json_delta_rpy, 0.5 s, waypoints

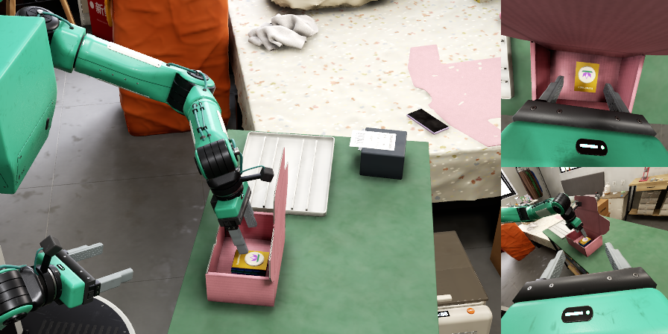R 432 -409 287, 60 75 -27, 77 -63 -3, 80. L 631 -96 98, 29 -2 -96, -8 -100 0, 80. Base. Camera 843 -1443 1290, -12 80 -59, 99 13 -2

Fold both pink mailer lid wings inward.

{"right": {"position": {"x": 153.1, "y": 111.7, "z": -23.5}, "rotation": {"roll": -24.5, "pitch": 20.3, "yaw": -14.2}}, "left": {"position": {"x": 14.0, "y": 77.7, "z": 120.5}, "rotation": {"roll": -0.3, "pitch": -2.4, "yaw": -20.3}}}
